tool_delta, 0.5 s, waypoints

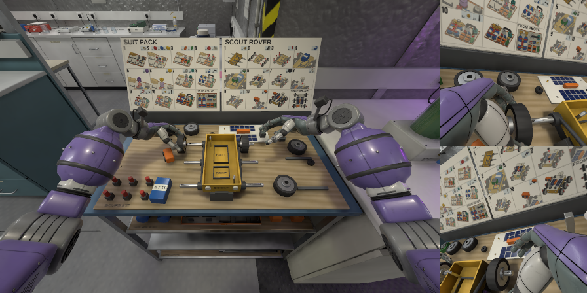R 162 365 425, -82 55 -13, 2 25 97, 77, tips 15 1 124, 24 92 125, 6 93 125, -10 40 66. L -151 418 437, 70 70 -16, 2 -24 -97, 63, tips 15 -8 124, 24 -87 125, 6 -86 125, -10 -44 55. Base. Head 0 45. Camera 1322, 0 70 71, 100 0 0

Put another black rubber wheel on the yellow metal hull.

R500500500500500500501t500500500i500501500m500500500r500500500 L504499505498505500486t502481498i499511500m500509499r500500500 B500500500
